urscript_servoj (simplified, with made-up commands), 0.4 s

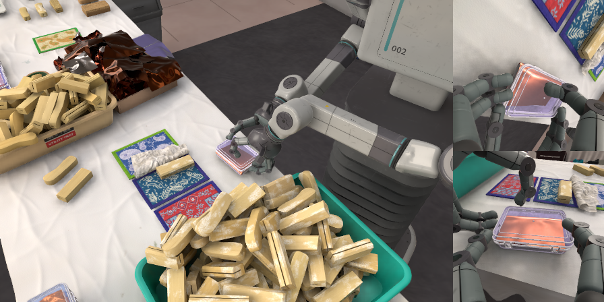R joints -52 -3 8 121 -72 3 161, 327 -345 839, 91 -10 -41, -7 -99 8, 108, tips 0 -62 146, 12 56 148, -12 70 145. L joints 53 -10 -94 82 37 -62 -156, 381 -315 837, 17 -45 -87, 24 -84 48, 40, tips 0 29 130, 12 -28 131, -12 -28 130. Torso joints 312. Camera 986 81 1641, -55 -42 -72, -61 79 1
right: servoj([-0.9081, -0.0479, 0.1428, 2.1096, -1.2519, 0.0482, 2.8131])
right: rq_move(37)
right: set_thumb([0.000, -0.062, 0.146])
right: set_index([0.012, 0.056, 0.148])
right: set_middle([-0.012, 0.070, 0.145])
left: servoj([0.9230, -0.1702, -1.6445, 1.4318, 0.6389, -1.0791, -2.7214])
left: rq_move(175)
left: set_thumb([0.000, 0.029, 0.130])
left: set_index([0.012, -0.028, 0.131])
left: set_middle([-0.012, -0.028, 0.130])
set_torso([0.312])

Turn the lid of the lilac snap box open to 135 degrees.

right: servoj([-0.9208, -0.0078, 0.1256, 2.1299, -1.2446, 0.0154, 2.8338])
right: rq_move(66)
right: set_thumb([0.000, -0.059, 0.146])
right: set_index([0.012, 0.059, 0.147])
right: set_middle([-0.012, 0.057, 0.148])
left: servoj([0.9190, -0.1758, -1.6481, 1.4217, 0.6344, -1.0716, -2.7175])
left: rq_move(177)
left: set_thumb([0.000, 0.030, 0.130])
left: set_middle([-0.012, -0.026, 0.130])
